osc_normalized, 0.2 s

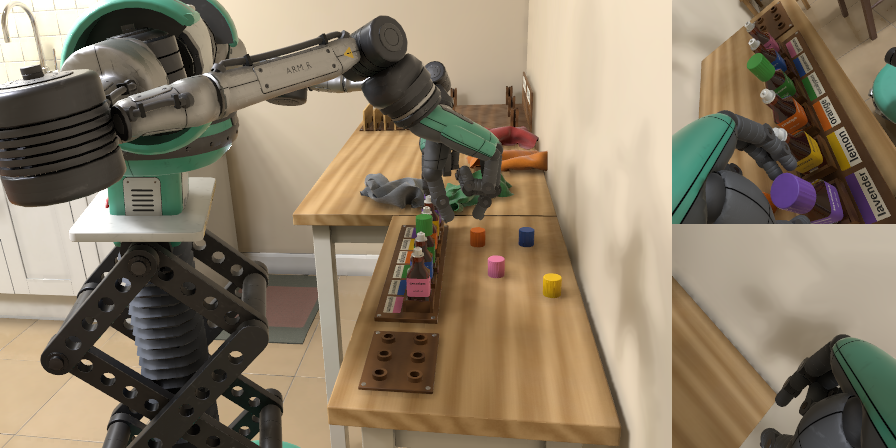R 404 -330 253, 0 1 -100, 100 0 0, 11, tips 15 29 124, 15 65 126, 6 44 74, -10 40 66, -21 39 60. L 490 204 112, -1 1 -100, 20 98 1, 38, tips 14 -20 124, 24 -73 125, 6 -73 125, -10 -41 65, -21 -39 58. Camera 199 -1050 524, 7 93 -35, 99 -10 -7

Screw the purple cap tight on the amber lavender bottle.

[0.000, 0.000, 0.000, 0.000, 0.000, 0.000, 0.79, 0.000, 0.000, 0.000, 0.000, 0.000, 0.000, 0.000, 0.000, 0.000, 0.000, 0.000, 0.000, 0.000, 0.000, 0.000, -0.004, 0.000, 0.000, 0.007, -0.009, 0.549, 0.22, 0.000, 0.000, 0.000, 0.000, 0.000, 0.000, 0.000, 0.000, 0.000, 0.000, 0.006, -0.003, 0.000, 0.000, 0.000]
